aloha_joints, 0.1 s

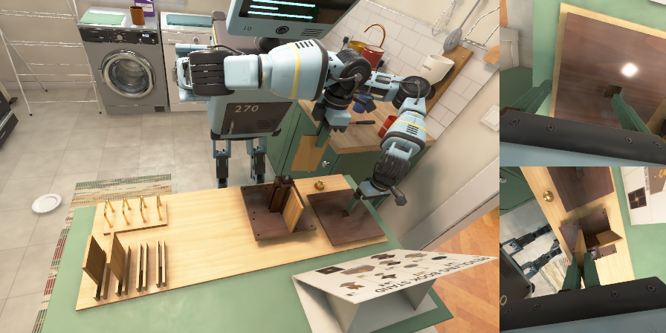R joints 138 1 -87 80 114 -97 0, 429 71 350, 0 -1 -100, 99 -15 0, 7. L joints 127 52 -125 100 -85 65 -136, 496 329 72, 0 0 -100, -1 -100 0, 104. Torso joints 437. Base. Camera 880 -309 749, -66 27 -70, 25 96 13
[2.216, 0.915, -2.185, 1.744, -1.490, 1.131, -2.382, 0.94, 2.401, 0.011, -1.526, 1.401, 1.982, -1.690, 0.001, 0.07, 0.437, 0.000, 0.000, 0.000]

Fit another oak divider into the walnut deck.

[2.213, 0.913, -2.186, 1.743, -1.490, 1.129, -2.382, 0.94, 2.367, -0.016, -1.537, 1.409, 1.955, -1.659, -0.089, 0.00, 0.438, 0.000, 0.000, 0.000]
